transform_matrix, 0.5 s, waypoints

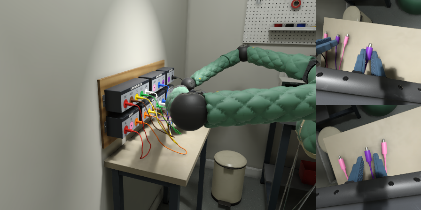R 679 -266 815, -38 2 -93, 6 100 0, 24. L 674 -99 845, -27 -48 -83, 0 87 -50, 14. Base. Camera 424 1116 1321, 34 -89 -30, -93 -36 1
right matrix: -0.924 0.060 -0.377 0.679 0.056 0.998 0.021 -0.266 0.378 -0.002 -0.926 0.815; gripper: 0.024
left matrix: -0.964 0.000 -0.267 0.674 0.134 0.866 -0.481 -0.099 0.231 -0.500 -0.835 0.845; gripper: 0.014
base: 0.000 0.000 0.000

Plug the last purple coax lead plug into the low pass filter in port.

right matrix: -0.924 0.072 -0.377 0.676 0.068 0.997 0.025 -0.267 0.378 -0.003 -0.926 0.797
left matrix: -0.964 0.000 -0.268 0.674 0.134 0.866 -0.482 -0.099 0.232 -0.500 -0.834 0.845; gripper: 0.000
